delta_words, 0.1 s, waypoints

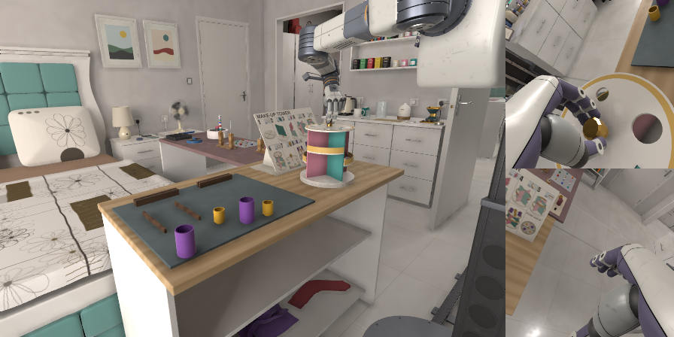R 729 -140 1246, 0 100 0, -51 0 86, 96, tips 15 -12 123, 21 106 124, 4 106 125, -13 107 122, -28 104 102. L 307 151 1153, 0 100 0, 2 0 100, 22, tips 16 -29 124, 24 -65 125, 6 -66 125, -10 -42 56, -22 -42 51. Base. Camera 403, -1 29 96, 100 3 0

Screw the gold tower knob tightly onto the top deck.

R up 1 L left 1 down 1 near 1 tipaway 0 close 14t500498500i500501500m500500500r501501500l501501500 B500500500
